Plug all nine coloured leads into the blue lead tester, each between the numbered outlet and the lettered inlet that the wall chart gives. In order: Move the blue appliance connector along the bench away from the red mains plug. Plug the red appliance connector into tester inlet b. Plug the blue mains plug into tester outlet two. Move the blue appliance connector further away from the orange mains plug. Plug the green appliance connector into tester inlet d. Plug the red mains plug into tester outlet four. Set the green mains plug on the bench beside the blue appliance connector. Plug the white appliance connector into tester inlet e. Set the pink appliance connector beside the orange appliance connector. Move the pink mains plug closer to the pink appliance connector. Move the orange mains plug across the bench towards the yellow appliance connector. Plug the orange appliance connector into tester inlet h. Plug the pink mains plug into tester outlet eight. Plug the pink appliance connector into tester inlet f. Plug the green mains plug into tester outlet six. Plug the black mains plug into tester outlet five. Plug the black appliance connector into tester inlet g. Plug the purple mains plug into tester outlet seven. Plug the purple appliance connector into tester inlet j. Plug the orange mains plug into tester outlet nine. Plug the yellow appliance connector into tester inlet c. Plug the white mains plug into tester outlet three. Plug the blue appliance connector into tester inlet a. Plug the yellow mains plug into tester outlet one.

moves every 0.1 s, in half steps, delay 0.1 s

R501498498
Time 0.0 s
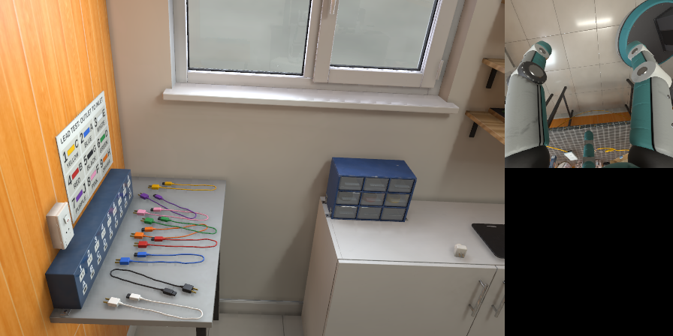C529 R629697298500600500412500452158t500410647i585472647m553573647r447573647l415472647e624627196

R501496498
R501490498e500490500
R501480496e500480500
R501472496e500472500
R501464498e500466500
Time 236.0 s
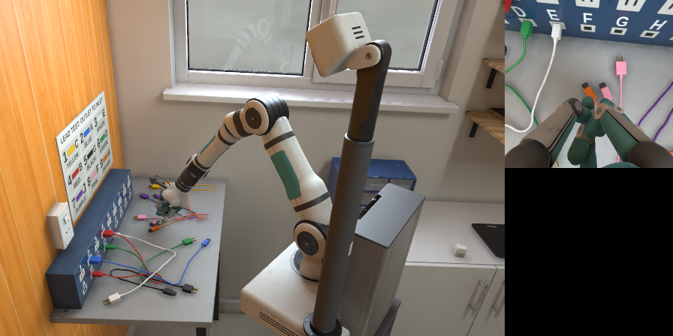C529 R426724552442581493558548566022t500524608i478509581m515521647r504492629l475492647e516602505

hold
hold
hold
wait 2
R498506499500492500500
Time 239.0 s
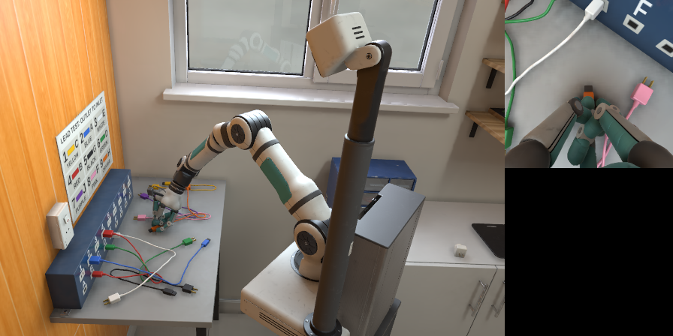C529 R423735553454581463513548587019t500524609i477509581m511517646r504492628l480493647e506620519

R504502501m501511505
R504498501m501508505
Rm501506504
Rm501504503
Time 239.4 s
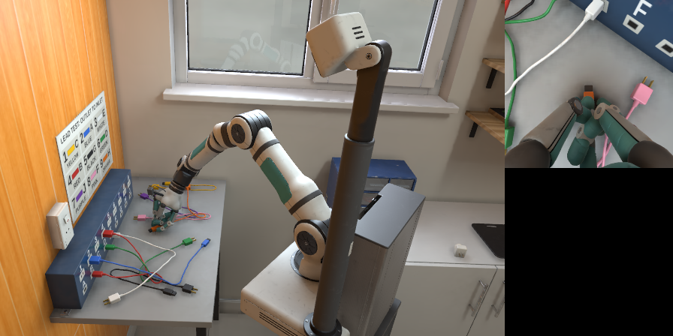C529 R423735553454581463514548587021t500524609i478509581m512519649r504492628l480493647e506620519

R502500501m500500501
Rm499497498
Rm500497496
Rm504503498l503501500
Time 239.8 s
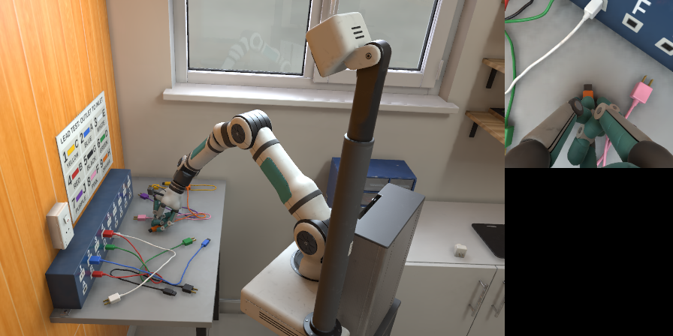C529 R423735553454581463514548587020t500524609i477509581m512517648r504492629l480493647e506620519

Rm497495498l504502500
Rm497496500
hold
hold
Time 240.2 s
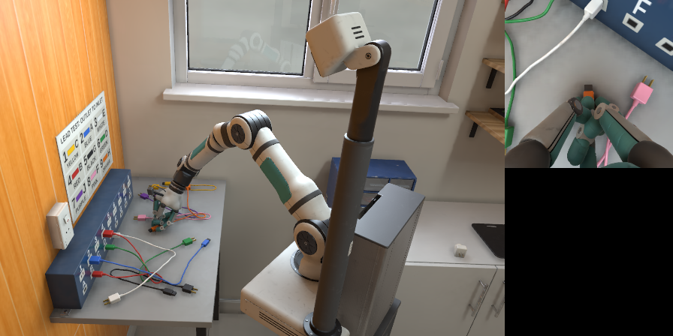C529 R423735553454581463514548587017t500524610i477509581m511514646r504492628l484495647e506620519

hold
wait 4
Rm491489495l514504495
Rm487483487l521506487
Rm487483486l521507486
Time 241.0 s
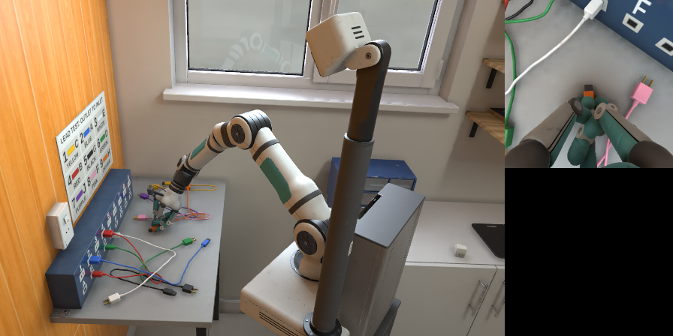C529 R423735553454581463514548587016t500524609i477509581m509512646r504492628l485495647e506620519

Rm487488488
Rm486488488l514511490
Rl511513491
Rl510513492
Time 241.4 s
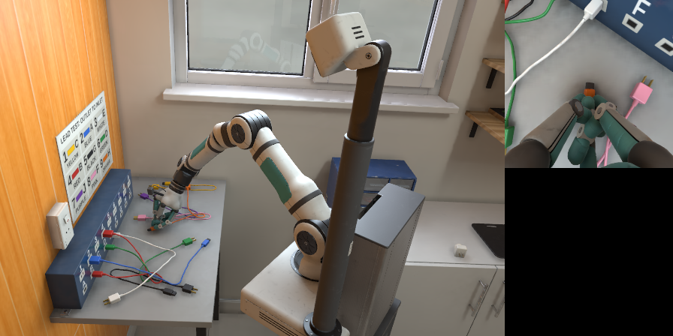C529 R423735553454581463514548587014t500524608i478509582m510508645r504493629l493492644e506620519

Rm487487487
hold
hold
R506482502
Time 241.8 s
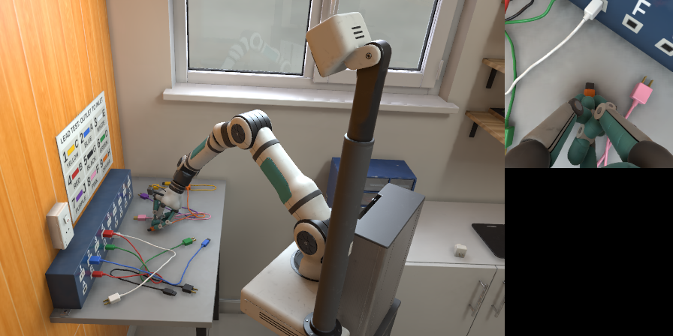C529 R423735553454581463514548587014t500524609i477509581m509508645r504492629l492492644e506620519

R510460508500502500500
R509432516503512503500
R499418525505522508500
R476426544506532511500
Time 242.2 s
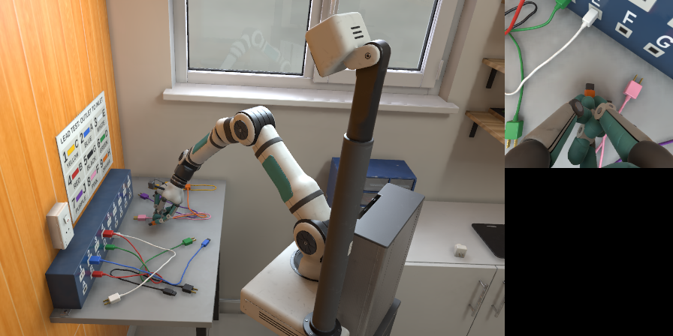C529 R424727555452581465517547586014t500524608i477509582m509509645r504493629l492493644e509615517

R454452564508538512500
R441480576510542513500
R439502575512542513500
R445530558512538513500
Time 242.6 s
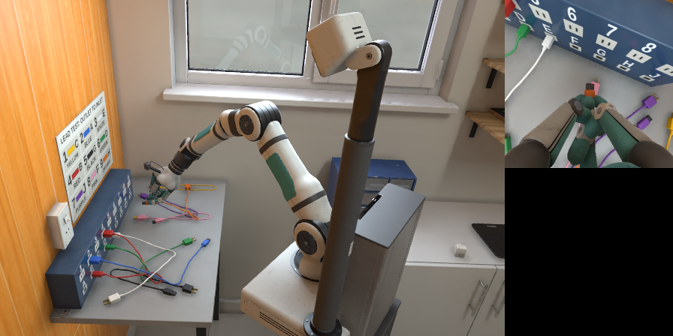C529 R414716568438577486536544582014t500524609i477509582m509509645r504492629l492493644e511612515

R458552537511534511500
R474554518509524505500
R487544506507516503500
R494530500
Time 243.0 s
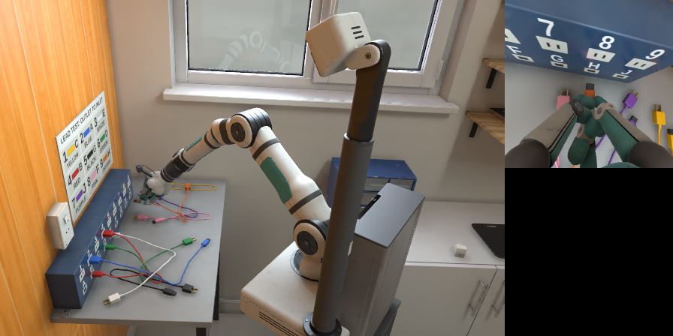C529 R404725579432573507553541574014t500524608i477509582m509509645r504493629l492493644e505618516

R499520497502504501500
R501508498
hold
hold
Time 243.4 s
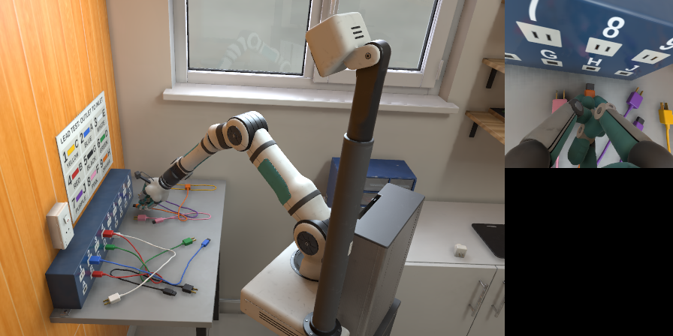C529 R403730579432573511555540573014t500524608i478509582m509509645r504493629l492493644e503620517

hold
R506502502493502497500
R510508502484506492500
R516514502483506489500
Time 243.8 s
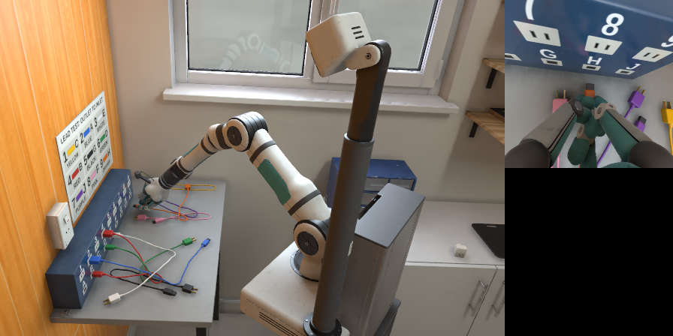C529 R404731579434574509557542570014t500524609i477509581m509509645r504493629l492493644e503621517

R518514503482506491500
R516512502480506490500
R513508501482506491500
R508504501490504494500
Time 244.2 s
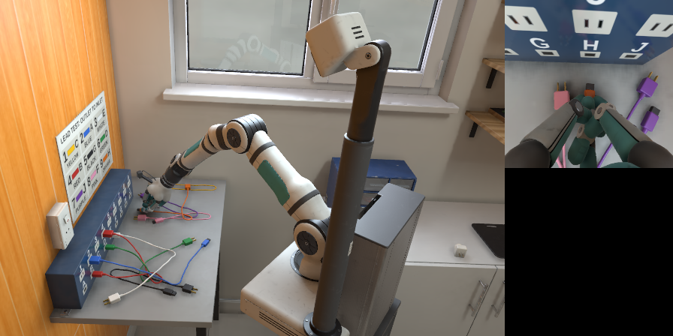C529 R407734579440580501564547561014t500524608i478509582m509509645r504493629l492493644e503623519

hold
hold
hold
Rm506509500l490497500
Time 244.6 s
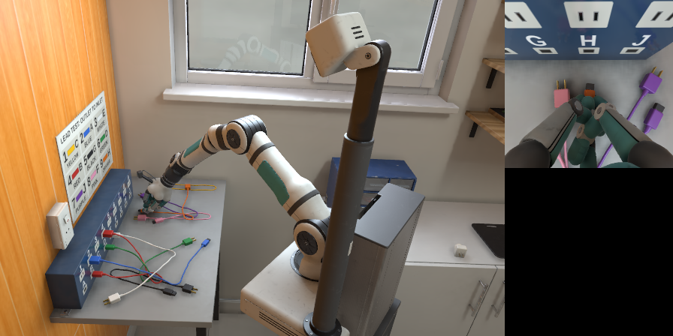C529 R408735579441581500565548559014t500524609i477509581m509509645r504492629l492493644e503624520

hold
Rm507508499l490496500
Rm505507501l488497501
Rm501503501l494500501
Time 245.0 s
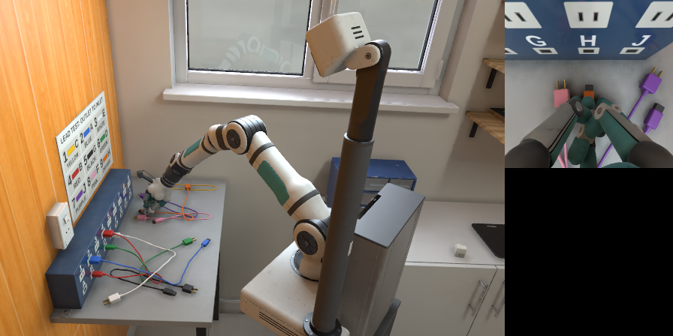C529 R408735579441581500565548559020t500524608i477509582m514517644r504493629l482491644e503624520

Rm499500502l497502502
Rm498499502l499504504
Rl502507503
Rm499499500l501507502
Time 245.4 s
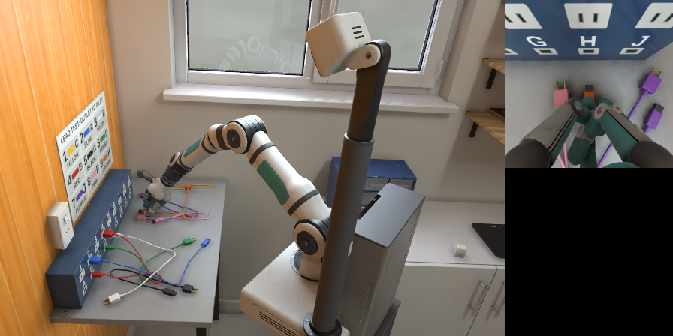C529 R408734579441581500565548559021t500524609i477509581m514519646r504492628l479492646e503624520

Rl499506501
Rl497501500
Rl496495499
Rl498493498
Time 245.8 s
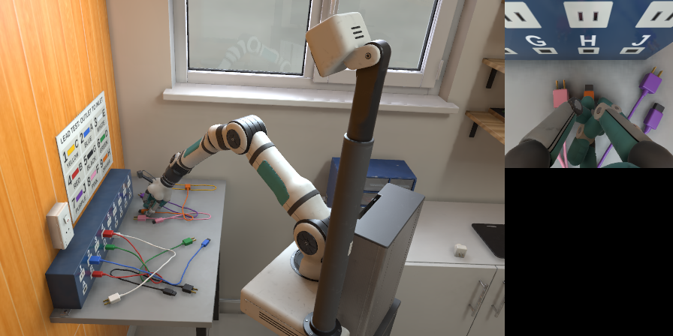C529 R408735579441581500565548559021t500524609i478509581m514518646r504492628l479498647e503625520

Rl500495499
R501498498l500498500
hold
R501496498l500501501
Rl501501501
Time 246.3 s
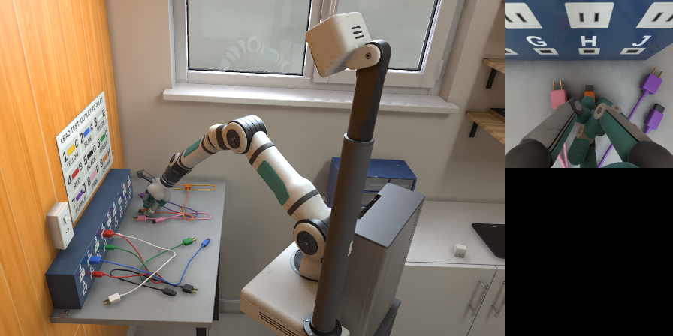C529 R407735579441581500565548559021t500524609i477509581m514518646r504492628l478492646e503624520

Rl501501500
hold
R502500501
R504502501499504502500
R506504502
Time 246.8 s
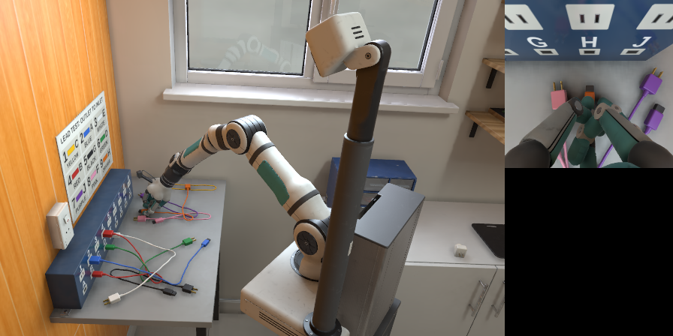C529 R407734579441581500565548559021t500524608i478509581m514518646r504492628l479493646e503624520

R504504500502502501500l499500501
R501504498l498500501
R501502498500500500500l497500502
Rl497500501
